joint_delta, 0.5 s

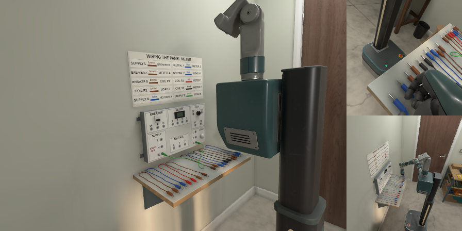R joints 81 71 -111 61 -57 87 57, 389 -506 38, -13 -17 -98, -32 94 -12, 12, tips 17 28 106, 17 66 108, 6 43 74, -10 40 66, -21 39 59. Torso joints 713. Base. Camera -235 580 474, 76 -63 -15, -64 -76 -6

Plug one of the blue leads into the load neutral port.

R440487524383638497660500t500500500i500500500m500500499r500500500l500500500 B500500500
